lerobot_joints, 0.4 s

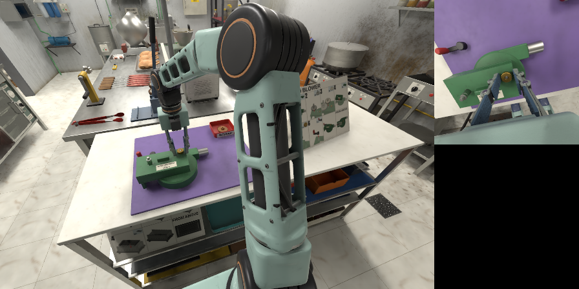R joints 13 27 31 94 -15 63 -158, 525 90 118, 1 0 -100, 0 -100 0, 35. Torso joints 305. Base. Camera 0 108 588, 71 -24 -66, -31 -95 0
{"j1.pos": 12.6, "j2.pos": 26.7, "j3.pos": 30.7, "j4.pos": 94.4, "j5.pos": -15.3, "j6.pos": 62.7, "j7.pos": -157.7, "grip.pos": 26, "t1.pos": 304.6, "forward.pos": 0.0, "left.pos": 0.0, "turn_left.pos": 0.0}

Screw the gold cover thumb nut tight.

{"j1.pos": 20.6, "j2.pos": 29.7, "j3.pos": 42.0, "j4.pos": 94.2, "j5.pos": -21.6, "j6.pos": 64.5, "j7.pos": -172.9, "grip.pos": 26, "t1.pos": 305.2, "forward.pos": -0.2, "left.pos": 0.2, "turn_left.pos": 0.0}
